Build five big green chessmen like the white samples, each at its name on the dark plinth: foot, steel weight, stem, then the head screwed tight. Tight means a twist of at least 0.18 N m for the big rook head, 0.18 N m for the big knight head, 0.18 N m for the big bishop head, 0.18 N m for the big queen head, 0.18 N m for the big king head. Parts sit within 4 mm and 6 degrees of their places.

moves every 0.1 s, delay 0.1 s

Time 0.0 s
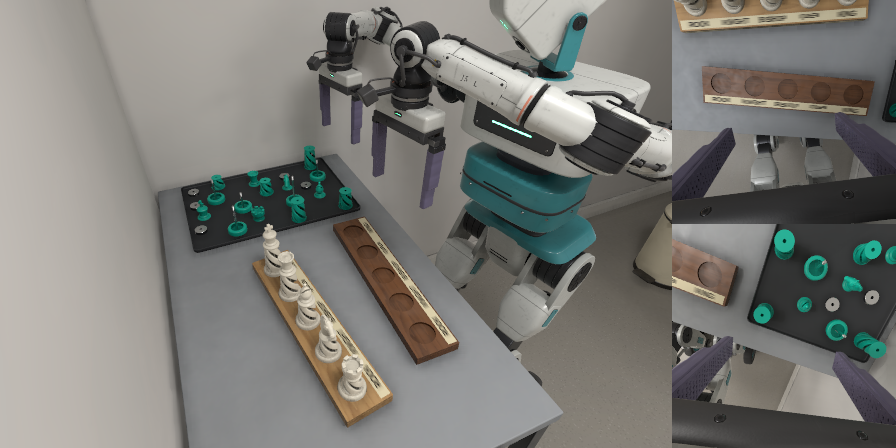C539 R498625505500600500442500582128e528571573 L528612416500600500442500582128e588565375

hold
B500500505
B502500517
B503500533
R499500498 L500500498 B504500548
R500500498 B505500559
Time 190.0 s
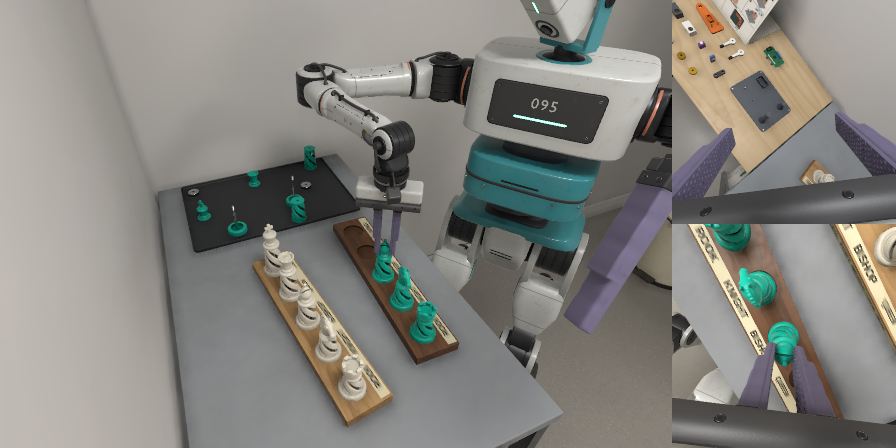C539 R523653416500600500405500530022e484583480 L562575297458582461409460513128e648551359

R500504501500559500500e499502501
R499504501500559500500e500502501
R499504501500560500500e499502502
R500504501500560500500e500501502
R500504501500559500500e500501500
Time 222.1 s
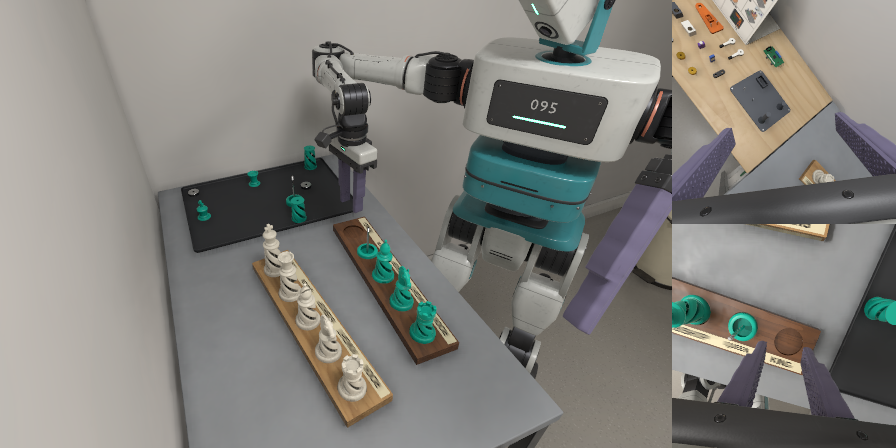C539 R503648455500600500445500584044e492583530 L562575297458582461409460513128e648551359

R475508545
R475508545e534500536 Le501500500
R476508546
R477508546
R478509547
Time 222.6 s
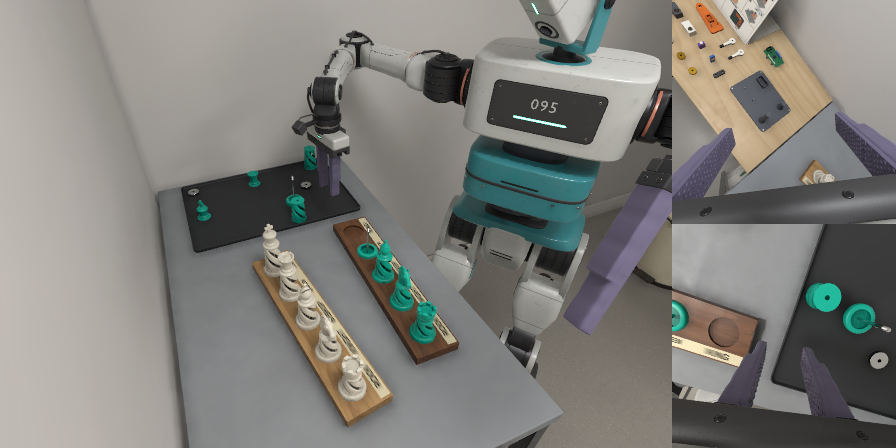C539 R489653480500600499445501584044e510582552 L562575297458582461409460513128e648551359

R478508546e528499518
R478508547e526500515
R478508547e521500511
R479508547e517500508
R482513539
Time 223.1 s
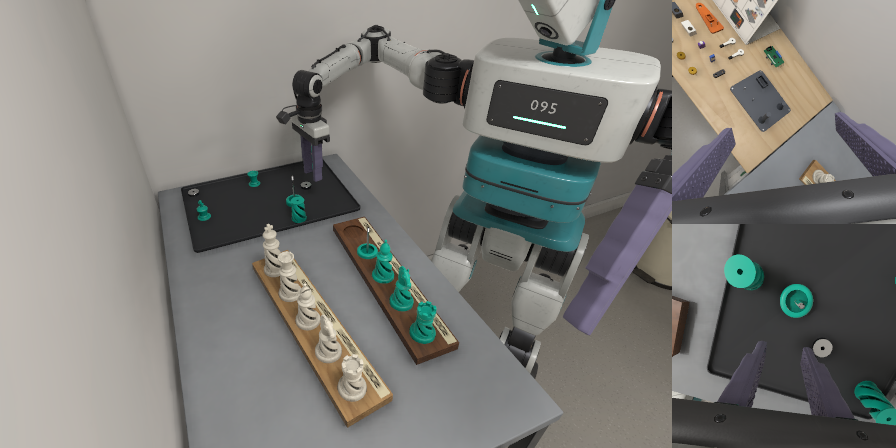C539 R476658506500600500445500584044e526581562 L562575297458582461409460513128e648551359

R488521527
R493519515
R498509506
R500502501
hold
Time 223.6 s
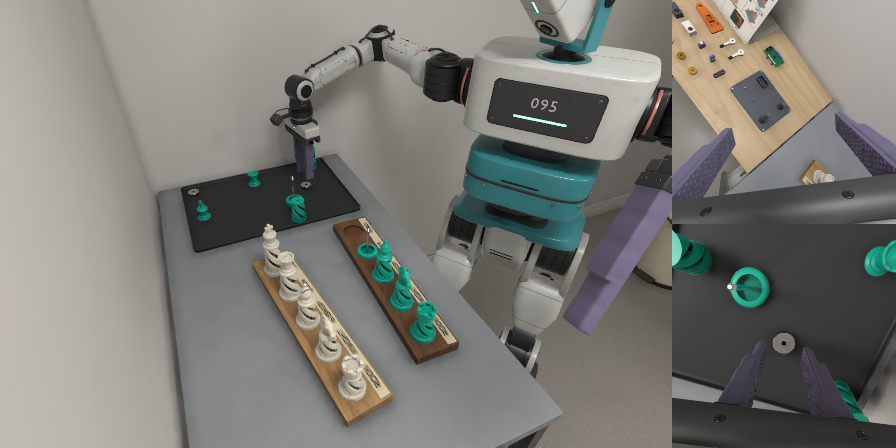C539 R470665519500600500445500584044e529581564 L562575297458582461409460513128e648551359

hold
R499511499
R499521499
R500523499e495505498
R500519499
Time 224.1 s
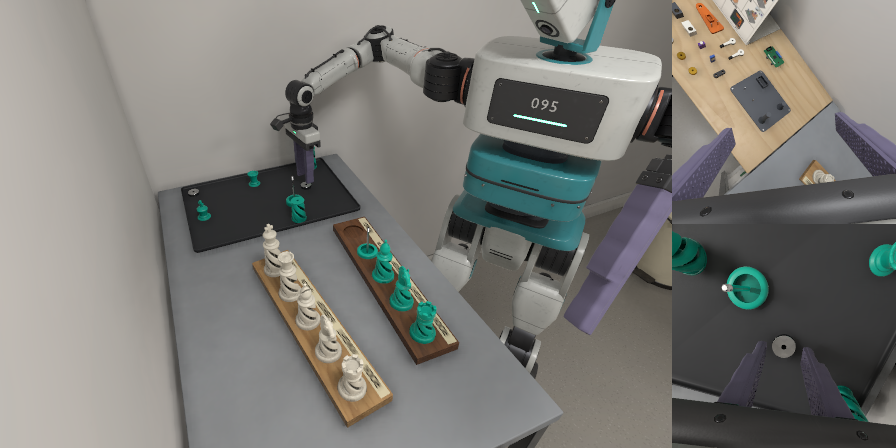C539 R470670519500600500445500584044e527582563 L562575297458582461409460513128e648551359

R500510500
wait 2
R500500500
R500500500500500500460
R500500500500500500460
R500500500500500500460
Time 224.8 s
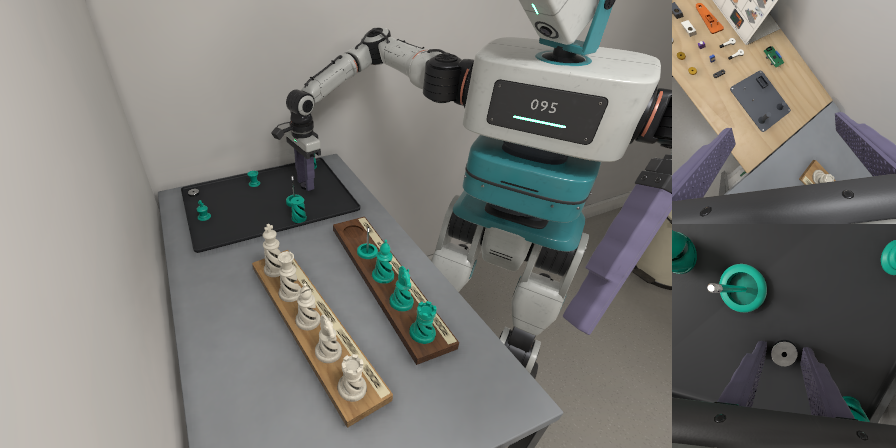C539 R470675518500600500445500584044e526583562 L562575297458582461409460513128e648551359

hold
R500500500500500500461
hold
R501498498
R506489485500498500500
R513480471500496500500
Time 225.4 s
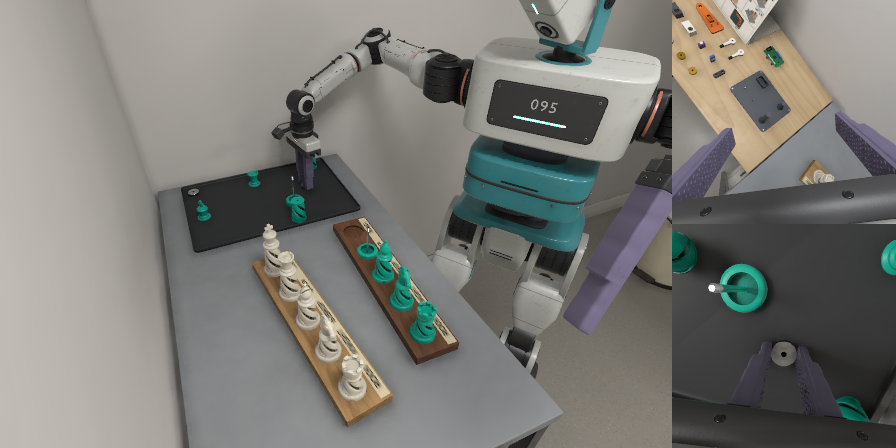C539 R470675518500600500445500584032e526583562 L562575297458582461409460513128e648551359

R518479461500495500500e492500496
R520482456500495499500e486503493
R520484454500495499500e480502489
R521485453499494499500e478501486
R522484453499494500500e475502482
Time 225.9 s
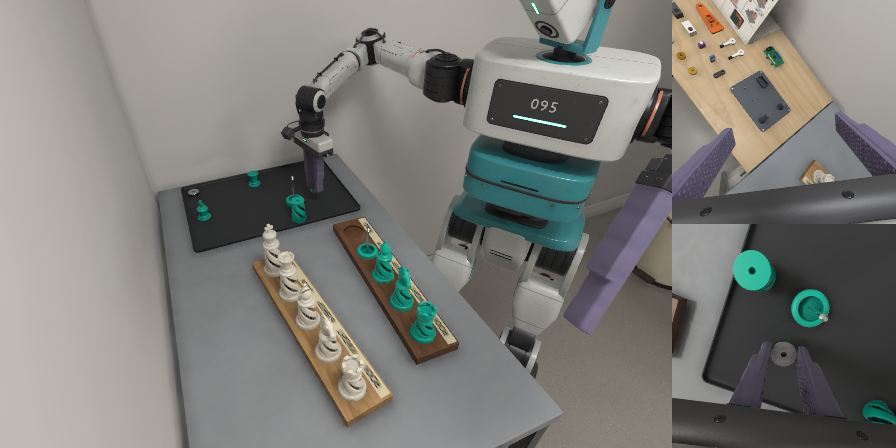C539 R480665497500600501438499579032e520583559 L562575297458582461409460513128e648551359

R523484454500495500500e471503479
R523484454500495499500e468503476
R523485455499494499500
R524485455499494499500
R525484455500495499500
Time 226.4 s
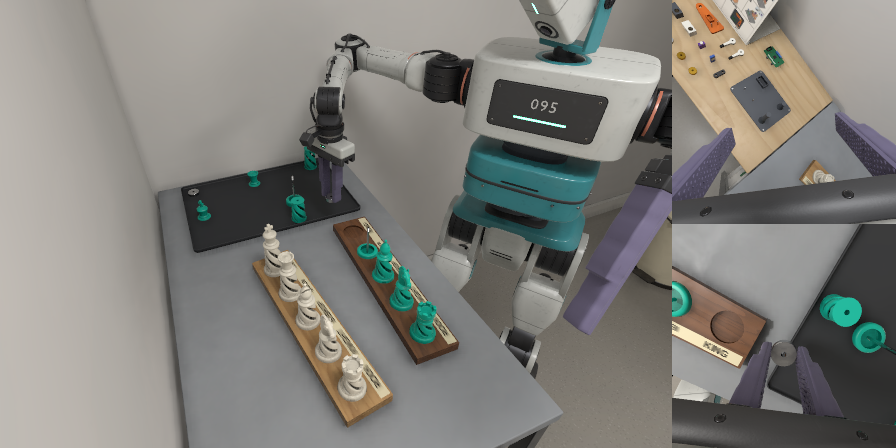C539 R493656472500600500430499571032e504584546 L562575297458582461409460513128e648551359

R525485456500495500500
R526485456499494500500
R527485456499494499500
R525486458500495499500
R520496465500496500500e487494455
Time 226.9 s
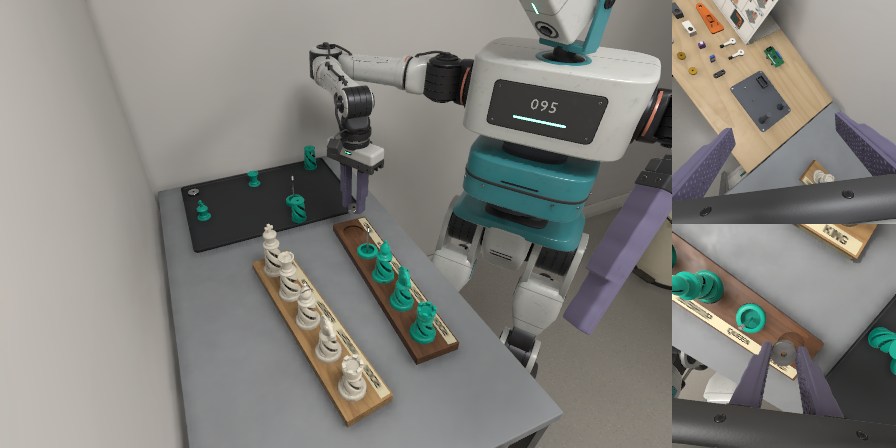C539 R508647448500600500423500564032e488583520 L562575297458582461409460513128e648551359

R514506475499497500500e493497468
R508507487
hold
hold
hold
